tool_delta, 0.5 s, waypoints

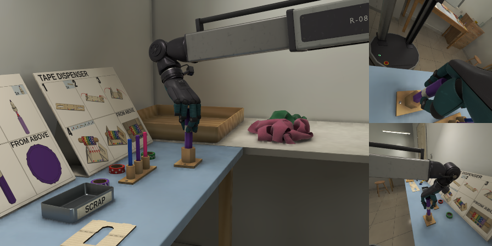R 8 209 1119, -3 100 3, 56 4 -83, 19, tips 17 31 122, 24 67 123, 5 62 122, -7 28 65, -16 31 57. Base. Camera 1117, 0 17 98, 100 1 0

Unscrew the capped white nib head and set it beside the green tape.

R502500501497502567510t499495500i500503500m501508500r499502509l499500507 B500500500
